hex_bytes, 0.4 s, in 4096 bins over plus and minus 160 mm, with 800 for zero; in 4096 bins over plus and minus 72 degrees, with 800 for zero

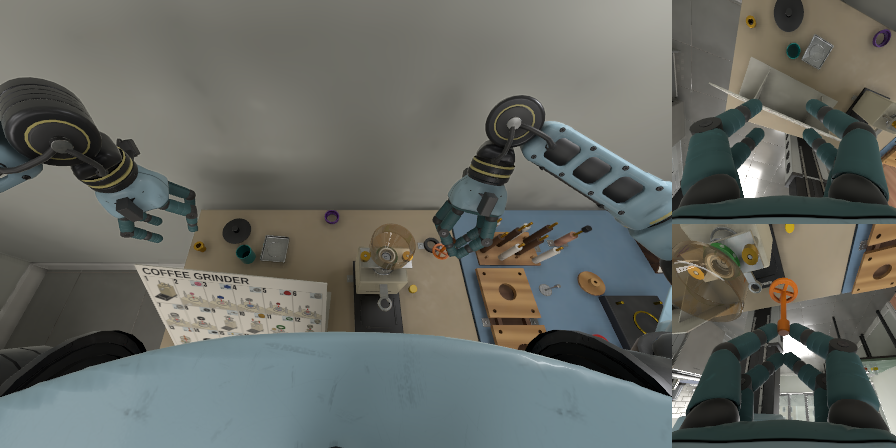R 224 431 184, -13 85 -50, 97 0 -24, 8, tips 19 -12 130, 19 12 131, -19 6 130, -19 -6 130. L -297 400 214, 0 100 0, 94 0 35, 44, tips 19 30 131, 19 -30 131, -19 -31 131, -19 30 131. Base. Head 0 62. Camera 1525, 0 88 47, 100 0 0

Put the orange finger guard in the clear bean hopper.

76C45F7A98A17F9908FFF800800800800800800800800800800800800800800800800800800992800800800800800800800800800800800800800800800800800
